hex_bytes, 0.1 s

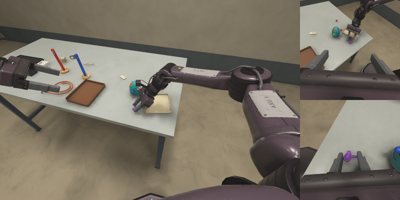R -80 557 459, -63 77 -12, -19 0 98, 35. L -332 284 356, 73 59 33, 47 -9 -88, 110. Camera 1383, 0 74 68, 100 0 0

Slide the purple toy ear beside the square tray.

7E98038138118027EAC32800800800800800800000
